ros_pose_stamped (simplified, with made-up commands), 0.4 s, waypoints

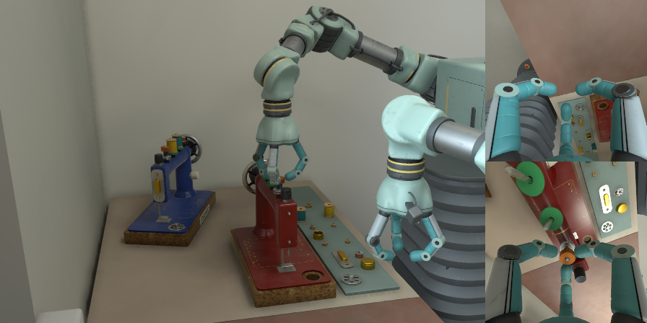R 522 14 221, 0 0 -100, -62 78 0, 29, tips 0 -22 132, 20 11 132, -19 11 132. L 360 302 167, 0 0 -100, 95 30 0, 33, tips 0 24 133, 21 -12 132, -21 -12 132. Base. Camera 711 1112 600, -10 -95 -29, -99 11 -3
right_pose: {position: {x: 0.5221, y: 0.0138, z: 0.2210}, orientation: {x: 0.328, y: -0.945, z: 0.000, w: 0.001}}
right_gripper: {position: 0.0288}
right_thumb: {thumb_x: 0.0000, thumb_y: -0.0224, thumb_z: 0.1322}
right_index: {index_x: 0.0197, index_y: 0.0109, index_z: 0.1322}
right_middle: {middle_x: -0.0192, middle_y: 0.0113, middle_z: 0.1322}
left_pose: {position: {x: 0.3596, y: 0.3018, z: 0.1674}, orientation: {x: 0.592, y: 0.806, z: -0.001, w: 0.002}}
left_gripper: {position: 0.0329}
left_thumb: {thumb_x: 0.0000, thumb_y: 0.0243, thumb_z: 0.1326}
left_index: {index_x: 0.0212, index_y: -0.0123, index_z: 0.1325}
left_middle: {middle_x: -0.0212, middle_y: -0.0121, middle_z: 0.1325}
base: {forward: 0.0000, left: 0.0000, turn_left: 0.000}

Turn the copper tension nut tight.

right_pose: {position: {x: 0.5220, y: 0.0152, z: 0.2216}, orientation: {x: 0.759, y: -0.651, z: 0.000, w: 0.001}}
right_gripper: {position: 0.0297}
right_thumb: {thumb_x: 0.0000, thumb_y: -0.0222, thumb_z: 0.1327}
right_index: {index_x: 0.0197, index_y: 0.0110, index_z: 0.1322}
right_middle: {middle_x: -0.0202, middle_y: 0.0113, middle_z: 0.1322}
left_pose: {position: {x: 0.3592, y: 0.3020, z: 0.1675}, orientation: {x: 0.592, y: 0.806, z: -0.001, w: 0.002}}
left_gripper: {position: 0.0332}
left_thumb: {thumb_x: 0.0000, thumb_y: 0.0244, thumb_z: 0.1327}
left_index: {index_x: 0.0214, index_y: -0.0126, index_z: 0.1326}
left_middle: {middle_x: -0.0217, middle_y: -0.0126, middle_z: 0.1326}
base: {forward: 0.0002, left: 0.0000, turn_left: 0.000}
